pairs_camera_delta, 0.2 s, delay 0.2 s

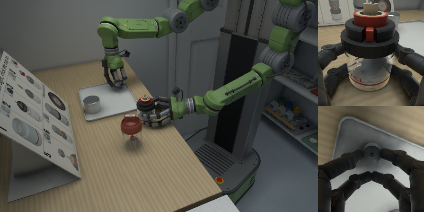R -198 -101 1087, 1 82 58, 72 40 -57, 20, tips 18 -17 146, 18 20 146, -18 6 142, -18 -5 142. L -47 25 904, -99 15 6, -4 -57 82, 57, tips 18 35 145, 18 -39 147, -18 -39 147, -18 35 145. Base. Camera 571, -1 -82 -58

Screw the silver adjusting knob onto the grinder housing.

R: position x=+23 y=-21 z=-48 rotation rx=-0.1 ry=-22.7 rz=-16.0 grip=-15 thumb thumb_x=+0 thumb_y=+14 thumb_z=-6 index index_x=+0 index_y=-21 index_z=-8 middle middle_x=+0 middle_y=-7 middle_z=-4 ring ring_x=+0 ring_y=+8 ring_z=-4 | L: position x=+0 y=+0 z=+0 rotation rx=+0.1 ry=-0.1 rz=+0.1 grip=-15 thumb thumb_x=+0 thumb_y=-31 thumb_z=-10 index index_x=+0 index_y=+46 index_z=-18 middle middle_x=+0 middle_y=+47 middle_z=-18 ring ring_x=+0 ring_y=-44 ring_z=-17 | base forward=+0 left=+0 turn_left=+0.0
